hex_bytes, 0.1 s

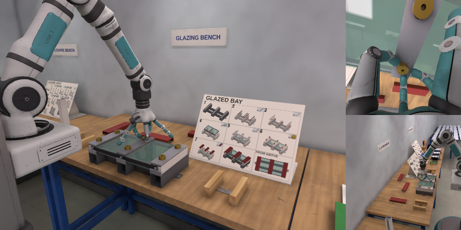R -134 418 996, 0 100 0, -30 0 95, 36, tips 0 -26 133, 113 -37 129, 16 21 132, -15 21 133, -113 -36 129. Base. Camera 512, -1 30 96, 100 2 0

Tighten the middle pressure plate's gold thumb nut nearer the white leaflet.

800800800800800800D57800800800800800800800800800800800800800800800800800800
